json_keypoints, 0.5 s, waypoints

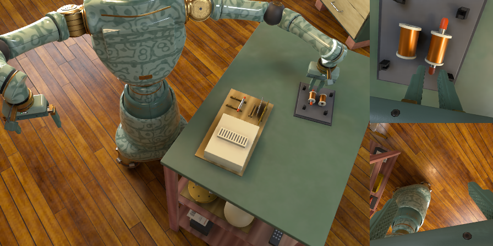R 522 -355 1150, 0 0 -100, 0 -100 0, 110. L 385 686 933, 1 0 -100, -49 -87 -1, 21. Base. Camera 1148 -26 2014, -54 11 -84, 19 98 1
{"right": {"points": [522.2, -354.9, 1269.8, 522.1, -290.0, 1149.8, 522.0, -420.0, 1149.8]}, "left": {"points": [384.4, 685.2, 1053.4, 375.3, 668.0, 933.2, 395.5, 703.5, 933.6]}, "base": [0.0, 0.0, 0.000]}

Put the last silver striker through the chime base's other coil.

{"right": {"points": [522.0, -355.1, 1269.9, 522.0, -290.1, 1149.9, 521.9, -420.1, 1149.9]}, "left": {"points": [379.3, 628.3, 1086.4, 369.3, 610.9, 966.4, 390.7, 645.8, 966.5]}}
